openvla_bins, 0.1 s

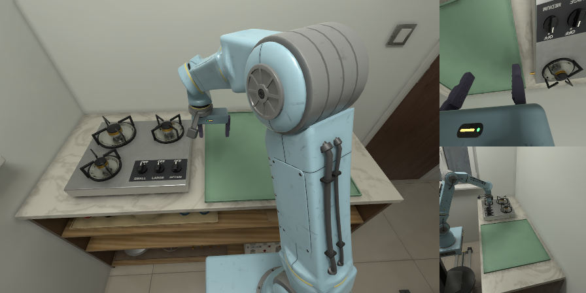R -54 -42 630, 0 69 73, -100 3 -2, 72. Base. Camera 1541, 0 -68 -73

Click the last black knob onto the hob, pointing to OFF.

done
